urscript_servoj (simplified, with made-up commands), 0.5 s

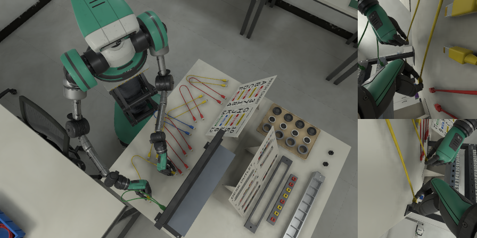R joints 37 34 -21 71 84 -43 -120, 679 -263 47, 81 -5 -58, 6 100 1, 3, tips 15 33 124, 16 58 126, 6 45 63, -10 43 56, -22 42 51. L joints 38 -9 -40 68 -19 -41 -31, 649 -86 44, 74 34 -59, -42 91 0, 3, tips 16 -33 124, 16 -58 126, 6 -45 63, -10 -43 56, -22 -42 51. Torso joints 228. Base. Camera 812 -153 1310, -30 20 -93, 57 82 0
right: servoj([0.6397, 0.5848, -0.3607, 1.2422, 1.4703, -0.7560, -2.0998])
right: rq_move(247)
right: set_thumb([0.015, 0.033, 0.124])
right: set_index([0.016, 0.058, 0.126])
right: set_middle([0.006, 0.045, 0.063])
right: set_ring([-0.010, 0.043, 0.056])
right: set_little([-0.022, 0.042, 0.051])
left: servoj([0.6715, -0.1637, -0.6904, 1.1826, -0.3233, -0.7102, -0.5444])
left: rq_move(247)
left: set_thumb([0.016, -0.033, 0.124])
left: set_index([0.016, -0.058, 0.126])
left: set_middle([0.006, -0.045, 0.063])
left: set_ring([-0.010, -0.043, 0.056])
left: set_little([-0.022, -0.042, 0.051])
set_torso([0.228])
set_base([0.000, 0.000, 0.0000])

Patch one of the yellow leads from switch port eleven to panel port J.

right: servoj([0.6302, 0.6008, -0.3368, 1.2282, 1.5092, -0.7786, -2.1453])
right: rq_move(255)
right: set_thumb([0.016, 0.042, 0.122])
right: set_index([0.017, 0.049, 0.123])
right: set_ring([-0.010, 0.042, 0.056])
right: set_little([-0.021, 0.041, 0.051])
left: servoj([0.6901, -0.1288, -0.7303, 1.2347, -0.2790, -0.7557, -0.5364])
left: rq_move(255)
left: set_thumb([0.017, -0.042, 0.122])
left: set_index([0.017, -0.049, 0.123])
left: set_ring([-0.011, -0.043, 0.056])
left: set_little([-0.021, -0.042, 0.051])
set_base([0.000, 0.000, -0.0004])
